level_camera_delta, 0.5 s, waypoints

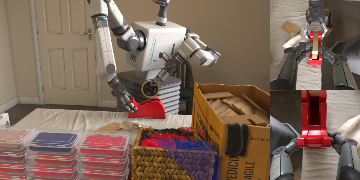R -3 454 1252, 62 79 -3, -5 0 -100, 61, tips 0 -40 145, 12 38 146, -12 38 146. L 99 318 1239, -68 73 7, 11 0 99, 11, tips 0 15 145, 12 -13 146, -12 -13 146. Camera 504, 0 28 96, 100 -1 0

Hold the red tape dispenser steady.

R500499500500500500485t500531491i500474494m500474494 L500515504500499500489t500482492i500514494m500515493
